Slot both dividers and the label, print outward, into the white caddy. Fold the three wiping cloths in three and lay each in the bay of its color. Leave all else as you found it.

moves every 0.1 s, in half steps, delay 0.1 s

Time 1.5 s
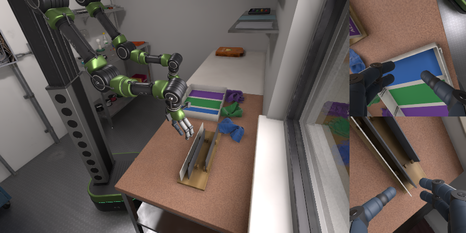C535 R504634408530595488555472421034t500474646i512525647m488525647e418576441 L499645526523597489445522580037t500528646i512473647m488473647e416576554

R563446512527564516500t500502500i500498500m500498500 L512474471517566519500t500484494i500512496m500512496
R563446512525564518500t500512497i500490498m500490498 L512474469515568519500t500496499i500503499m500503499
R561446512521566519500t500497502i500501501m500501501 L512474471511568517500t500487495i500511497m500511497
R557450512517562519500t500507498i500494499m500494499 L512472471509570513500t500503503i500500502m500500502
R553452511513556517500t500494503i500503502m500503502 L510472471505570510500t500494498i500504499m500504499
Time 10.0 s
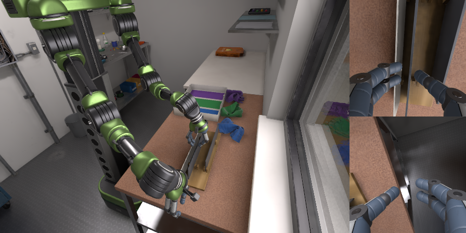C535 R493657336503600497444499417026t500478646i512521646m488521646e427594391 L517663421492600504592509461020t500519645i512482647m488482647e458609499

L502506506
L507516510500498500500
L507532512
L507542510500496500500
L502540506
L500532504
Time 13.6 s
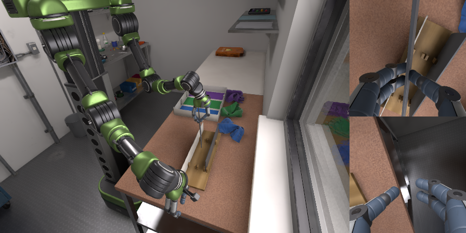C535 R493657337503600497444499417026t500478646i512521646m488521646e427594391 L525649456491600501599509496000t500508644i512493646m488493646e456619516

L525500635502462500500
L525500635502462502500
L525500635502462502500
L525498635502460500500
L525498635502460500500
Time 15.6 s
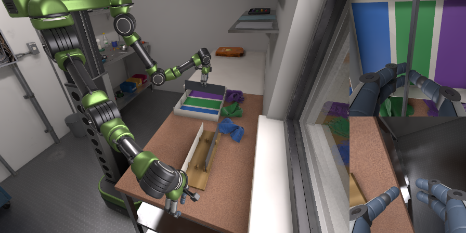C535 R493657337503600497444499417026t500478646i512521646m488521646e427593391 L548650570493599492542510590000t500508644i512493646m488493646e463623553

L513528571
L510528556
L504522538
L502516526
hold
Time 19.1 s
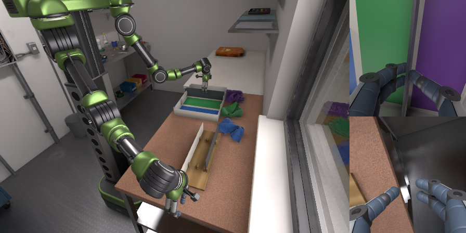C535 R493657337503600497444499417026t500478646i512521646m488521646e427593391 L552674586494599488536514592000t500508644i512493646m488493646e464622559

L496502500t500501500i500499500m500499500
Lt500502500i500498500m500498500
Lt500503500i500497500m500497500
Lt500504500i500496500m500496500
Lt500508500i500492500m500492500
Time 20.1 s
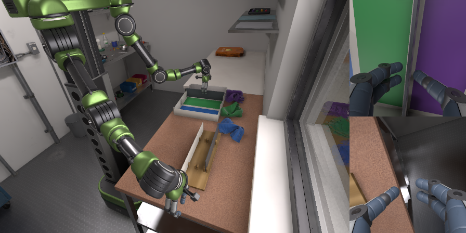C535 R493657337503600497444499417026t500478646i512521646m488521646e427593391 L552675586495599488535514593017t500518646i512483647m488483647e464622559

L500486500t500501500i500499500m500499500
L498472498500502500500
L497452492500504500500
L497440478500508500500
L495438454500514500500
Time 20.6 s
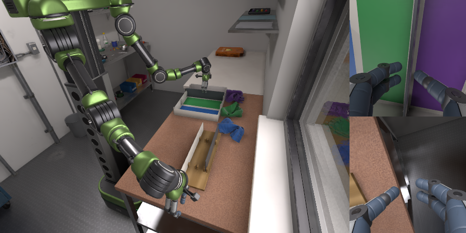C535 R493657337503600497444499417026t500478646i512521646m488521646e427593391 L552671586494599488536513592019t500519646i512482647m488482647e464622559

L493446426500522500500
L491464398500530500500
L490480378500536500500
L490492368500540500500
L487496365500540500500
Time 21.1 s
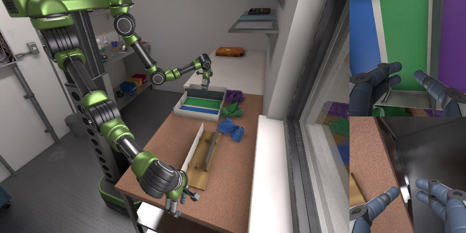C535 R493657337503600497444499417026t500478646i512521646m488521646e427593391 L551661569493599489552513585019t500519646i512482647m488482647e461623553

L489496362500540500500
L487496363498540500500
L487496363498542498500
L487496365498542498500
L489496364500542498500
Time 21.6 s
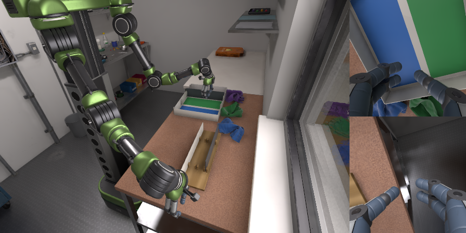C535 R493657337503600497444499417026t500478646i512521646m488521646e427593391 L549661543490599492573512568019t500519646i512482647m488482647e458625545

L489496364500540498500
L489496364500540500500
L489496364498540500500
L489496364498542500500
L489496364498542498500
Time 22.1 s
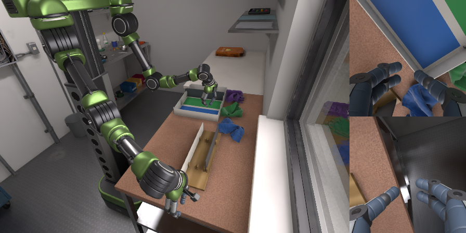C535 R493657336503600497444499417026t500478646i512521646m488521646e427593391 L546660510489599497591512539019t500519646i512482647m488482647e458624536

L487496365498542498500
L487496365498540498500
L487494365498540498500
L489494364498540498500
L489498364498542498500
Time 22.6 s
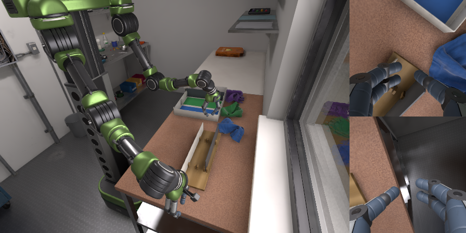C535 R493657336503600497444499417026t500478646i512521646m488521646e427593391 L544660483489599499599511512019t500519646i512482647m488482647e461620525

L489502366498540500500
L487506367498540500500
L488510369498540498500
L488514379498538498500
L489516394498532498500
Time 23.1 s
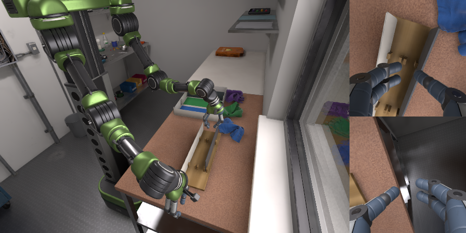C535 R493657336503600497444499417026t500478646i512521646m488521646e427593391 L542661450490599503597511479019t500519646i512482647m488482647e466612511

L493512422498524498500
L495508448498516498500
L496502476
L497500492
hold
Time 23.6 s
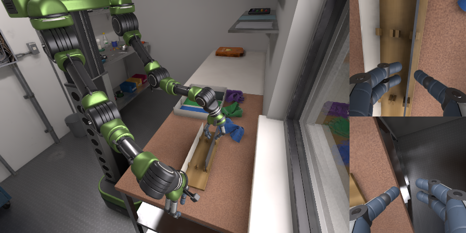C535 R493657336503600497444499417026t500478646i512521646m488521646e427594391 L540663433491600504592510462019t500519646i512482647m488482647e469604501

hold
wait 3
L500498506
hold
hold
hold
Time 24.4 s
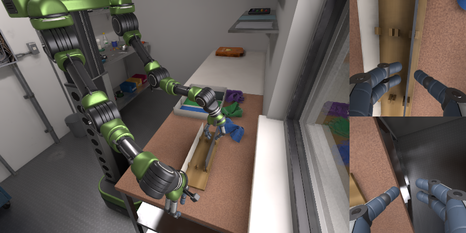C535 R493657336503600497444499417026t500478646i512521646m488521646e427594391 L540664433491600504592509462019t500519646i512482647m488482647e469604501

hold
L500506504
L500516502
L500532502
L498540502
L498540502
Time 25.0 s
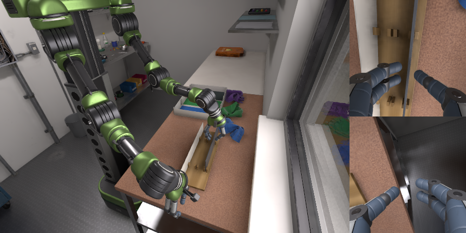C535 R493657336503600497444499417026t500478646i512521646m488521646e427594391 L541665433491600504592509462019t500519646i512482647m488482647e470603501

L498530502t500495500i500504500m500504500
L498516502t500494500i500505500m500505500
Lt500494500i500505500m500505500
Lt500494500i500505500m500505500
Lt500494500i500505500m500505500
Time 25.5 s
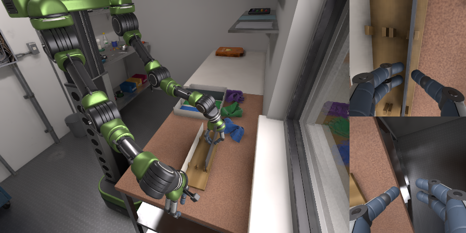C535 R493657336503600497444499417026t500478646i512521646m488521646e427594391 L541672433491600504592509462010t500513646i512486647m488486647e470603500

Lt500494500i500505500m500505500
Lt500495500i500506500m500505500
L500492504t500494497i500505498m500505498
L498484504t500482490i500514493m500514493
L498466504t500472481i500522487m500522487
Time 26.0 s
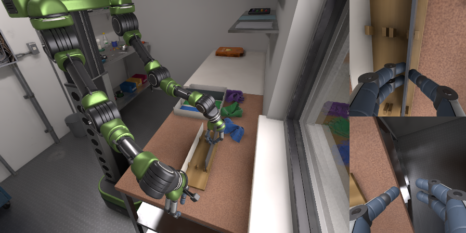C535 R493657336503600497444499417026t500478646i512521646m488521646e427594391 L541672433491600504592509462001t500509647i512491648m488490648e470603501

L498446502t500469479i500525486m500525486
L498424504
L499410510500498500500t500471480
L498410528500492500500
L499422548500482500500
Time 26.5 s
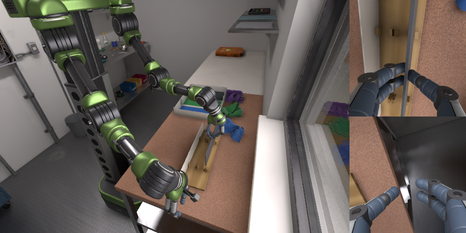C535 R493657336503600497444499417026t500478646i512521646m488521646e427594391 L541661433491600503592509462000t500506645i512492646m488492646e469604502

L497446578500470502500
L497468602502460502500
L496484621502452502500
L496492631502448500500
L497498634502444500500
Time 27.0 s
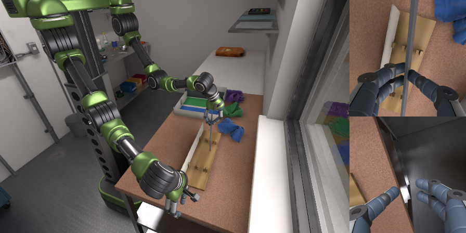C535 R493657336503600497444499417026t500478646i512521646m488521646e427594391 L540650450491600502598510484000t500506644i512492646m488492646e466611510

L497500636502444500500
L497500636502444502500
L497500636502446502500
L497500636502446502500
L495500637504446502500t500472481i500525486
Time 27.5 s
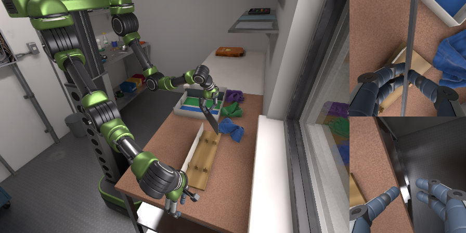C535 R493657336503600497444499417026t500478646i512521646m488521646e427593391 L540649478490600498596510525000t500506644i512492646m488492646e461619523

L495500637504444502500
L495500637502444502500
L497500636502444500500
L497500636502446500500
L497500636502446502500
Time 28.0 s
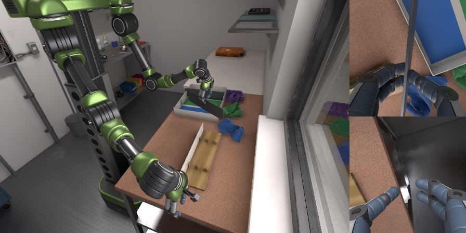C535 R493657336503600497444499417026t500478646i512521646m488521646e427593391 L539649507491599495578510561000t500506645i512492646m488492646e457624534

L495500635502446502500
L496502631502448502500
L496506625502454502500
L495514611502462502500
L496524596502472502500
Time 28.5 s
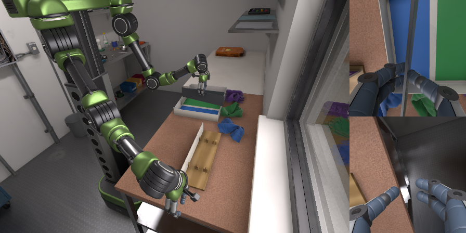C535 R493657337503600497444499417026t500478646i512521646m488521646e427593391 L539650535492599492548510587000t500506645i512492646m488492646e456625542

L497532574502484500500
L498534556
L496526536
L498518524
L497510512500500500500
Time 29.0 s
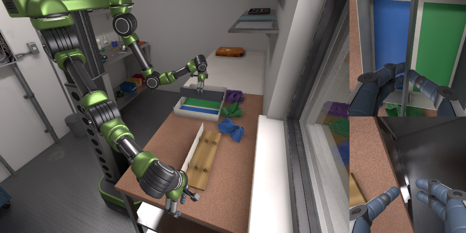C535 R493657337503600497444499417026t500478646i512521646m488521646e427593391 L538656551493599492537510592000t500506645i512492646m488492646e454626547

L498504506
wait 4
L498498500
hold
L498498500
Lt500473482i500525485m500525486
hold
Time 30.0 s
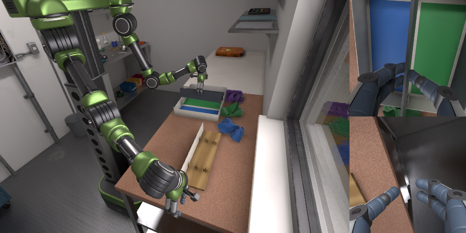C535 R493657337503600497444499417026t500478646i512521646m488521646e427593391 L538658553493599492537510592000t500506645i512492646m488492646e453627548

hold
L498500502498498500500
L500504504496498502500
L500512504
L500520504496498504500
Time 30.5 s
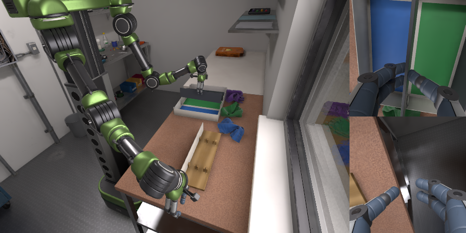C535 R493657337503600497444499417026t500478646i512521646m488521646e427593391 L538658553492599491536511593000t500506645i512492646m488492646e453627548

L502522502
L502518500
L504510500
L502508500
L500508500500500496500
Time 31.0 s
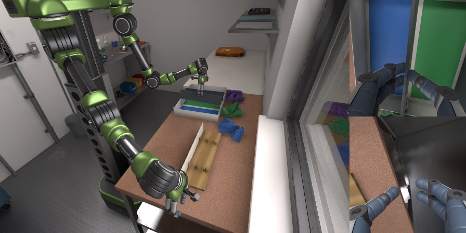C535 R493657337503600497444499417026t500478646i512521646m488521646e427593391 L539662553491599490535513593000t500506645i512492646m488492646e454626548

L498510502498500496500
L496514502498500494500
L494522502
L494532502498500496500
L496542502
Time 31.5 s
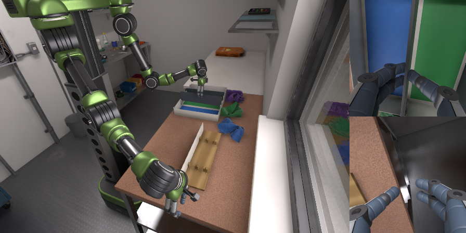C535 R493657337503600497444499417026t500478646i512521646m488521646e427593391 L539665553493599489535513593000t500506645i512492646m488492646e452627548

L496544502
L496542502500500498500
L498530502
L498520502t500479488i500519490m500520490
Lt500492496i500507497m500507497
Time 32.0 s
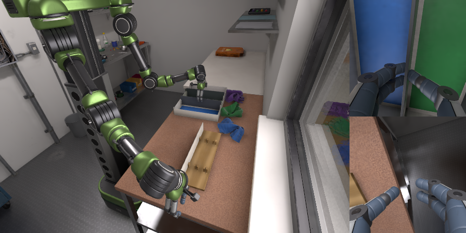C535 R493657337503600497444499417026t500478646i512521646m488521646e427593391 L539674553495599488535513593000t500506645i512492646m488492646e449628548

Lt500501500i500499500m500499500
Lt500502500i500498500m500498500
Lt500503500i500497500m500497500
Lt500504500i500496500m500496500
Lt500509500i500493500m500493500
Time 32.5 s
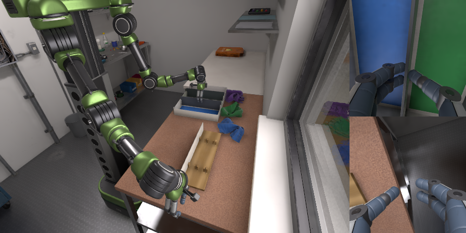C535 R493657337503600497444499417026t500478646i512521646m488521646e427593390 L539675553495599488535513593004t500510645i512489646m488489647e449628548

Lt500507500i500495500m500495500
hold
hold
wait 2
L498488502t500502500i500499500m500499500
L498474500500502500500
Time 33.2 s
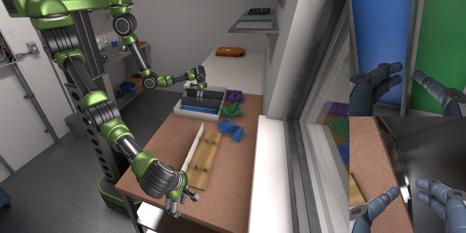C535 R493657337503600497444499417026t500478646i512521646m488521646e427593391 L538675553495599488535513593017t500517645i512483646m488483647e449628548

L497454492500504500500
L495442482500508500500
L491438458500516500500
L486446435500526500500
L480462407500536500500
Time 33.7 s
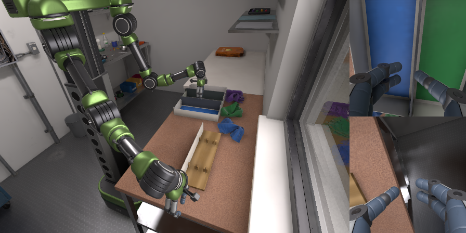C535 R493657337503600497444499417026t500478646i512521646m488521646e427593390 L538666550495599488540513591020t500519645i512482647m488482647e450628548

L475480387500542500500
L472490376500546500500
L472496372500548500500
L472496372500550500500
L472498372500550500500
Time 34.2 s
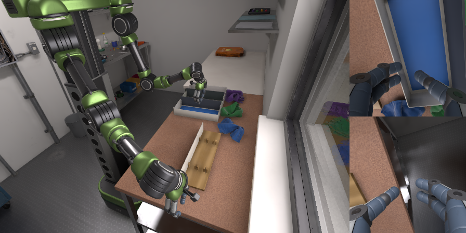C535 R493657336503600497444499417026t500478646i512521646m488521646e427593390 L533661523491599492568512572020t500519645i512482647m488482647e447628543

L472496370498550498500
L472496370498548498500
L472496372498550498500
L472494372498550500500
L472496372498550500500
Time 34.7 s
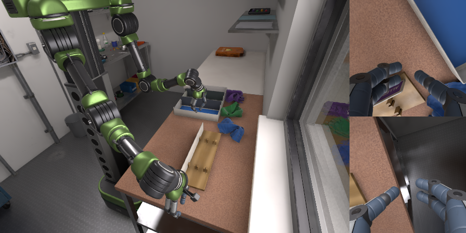C535 R493657336503600497444499417026t500478646i512521646m488521646e427593391 L527660495490599496590511542020t500519645i512482647m488482647e446628536

L472496372498548500500
L472496372498548498500
L472496372498548498500
L472496372498550498500
L474500373498550498500
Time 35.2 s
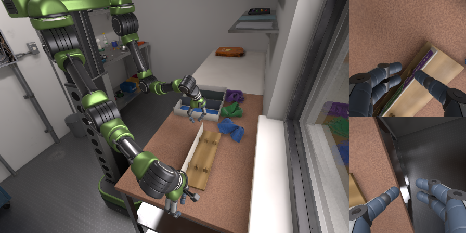C535 R493657336503600497444499417026t500478646i512521646m488521646e427593391 L521660466490599500599510507020t500519645i512482647m488482647e449625526

L472508374498548500500
L474518379498546500500
L475524389498542500500
L478528405498536498500
L484522431498528498500
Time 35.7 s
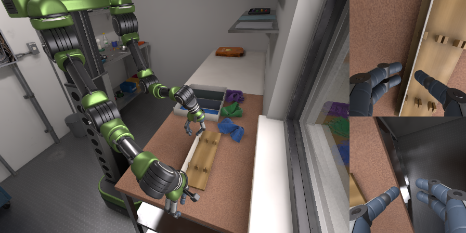C535 R493657336503600497444499417026t500478646i512521646m488521646e427593391 L515663440490599503596511473020t500519645i512482647m488482647e452619513

L489516455498518498500
L495508478498510500500
hold
hold
hold
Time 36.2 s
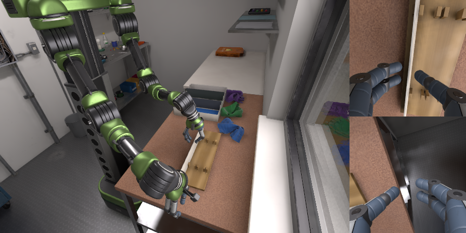C535 R493657336503600497444499417026t500478646i512521646m488521646e427594391 L514666431491600504592510462020t500519645i512482647m488482647e453616507

hold
L498498502
L498502502
L498510502
L498522502
L500534502
L500538502
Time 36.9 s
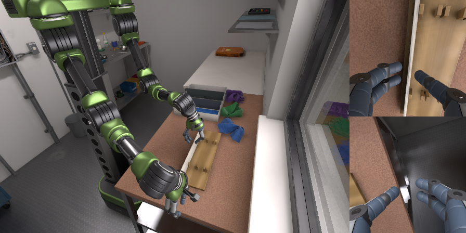C535 R493657336503600497444499417026t500478646i512521646m488521646e427593391 L514668431491600504592510462020t500519645i512482647m488482647e453616507

L500534502498500498500
L498522504
hold
hold
L500498502500500500500
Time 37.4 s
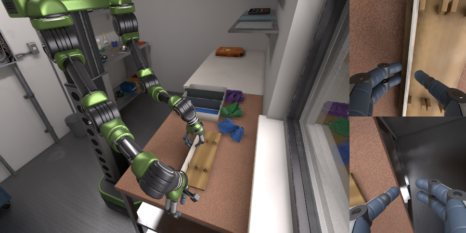C535 R493657336503600497444499417026t500478646i512521646m488521646e427593391 L514675431491600503592509462020t500519645i512482647m488482647e453616508

Lt500496500i500505500m500505500
hold
Li500505500m500505500
L498498502t500496501i500505500m500505500
Li500505500m500505500
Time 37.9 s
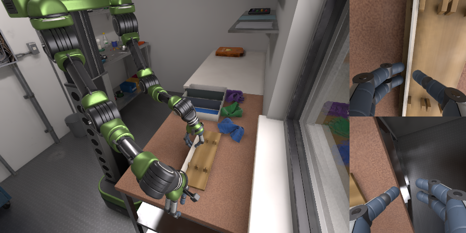C535 R493657336503600497444499417026t500478646i512521646m488521646e427593391 L514675431491600503592509462013t500516645i512486647m488486647e453616508

Lt500496500i500505500m500505500
Lt500494500i500505500m500505500
Lt500494500i500505500m500505500
L498496502t500497500
L498490502t500489494i500509495m500510495
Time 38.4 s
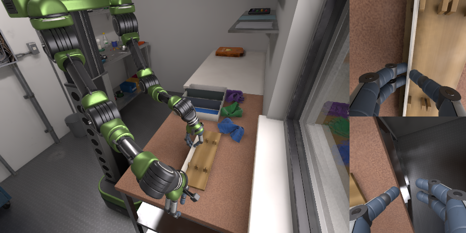C535 R493657336503600497444499417026t500478646i512521646m488521646e427593391 L514674431491600503592509462000t500510646i512493647m488493647e453616508

L498476504t500477486i500518490m500518490
L498456504t500470479i500525485m500525485
L498436504i500524486m500524486
L498416506i500525486m500525486
L493410516t500472482
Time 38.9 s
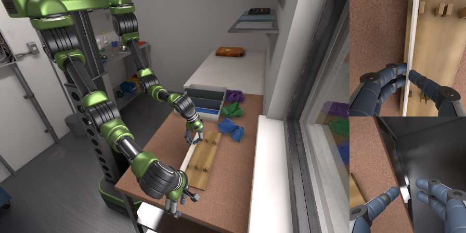C535 R493657336503600497444499417026t500478646i512521646m488521646e427593391 L514668431491600503592509462000t500508644i512494646m488494646e453616508

L484416533
L474436558502500500500
L461458581502500498500
L453478603
L445492616502500498500
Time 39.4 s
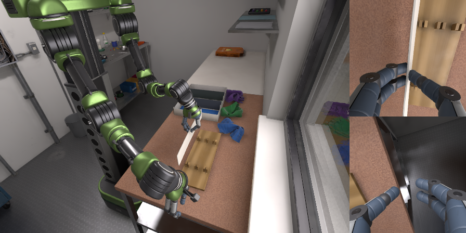C535 R493657336503600497444499417026t500478646i512521646m488521646e427593391 L510653439492600503592508462000t500508644i512494646m488494646e450620513

L444498622502500498500
L442500622
L444500622502500498500
L444500622
L444500622502500498500
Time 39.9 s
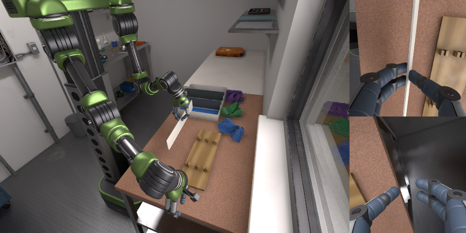C535 R493657336503600497444499417026t500478646i512521646m488521646e427593391 L498652465494600504592507462000t500508644i512494646m488494646e437629533

L442500622502500498500
L445500618
L451500605502500498500
L459500585
L472500560
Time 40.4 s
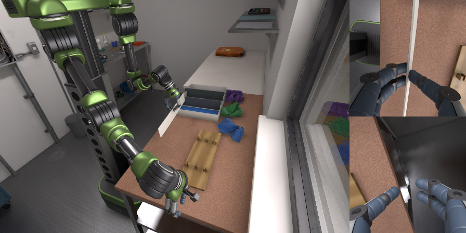C535 R493657337503600497444499417026t500478646i512521646m488521646e427593390 L486652490496600504592505462000t500508644i512494646m488494646e421631553

L482500537
hold
hold
Lt500473483i500525485m500525485
L498500502
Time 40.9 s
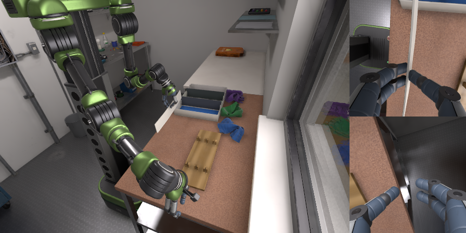C535 R493657336503600497444499417026t500478646i512521646m488521646e427593390 L483652498496600505592505462000t500508644i512494646m488494646e415630560

hold
hold
hold
L498502504
hold
hold
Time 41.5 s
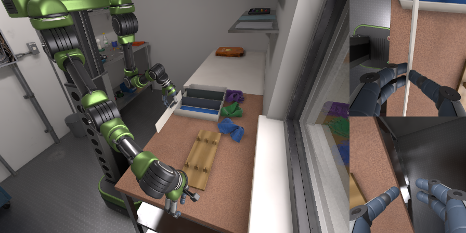C535 R493657336503600497444499417026t500478646i512521646m488521646e427593390 L483652498496600505592505462000t500508644i512494646m488494646e415630560

hold
hold
B499505500
B498514500
B496526500
B494537501
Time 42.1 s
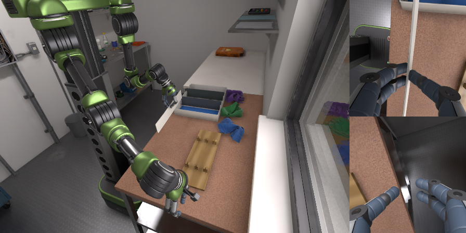C535 R493658338503600497444499417026t500478646i512521646m488521646e427593393 L483652499497600505592505462000t500508644i512494646m488494646e415630562

L503500512 B492546501
B491554501
B490560501
B489565502
B488568502
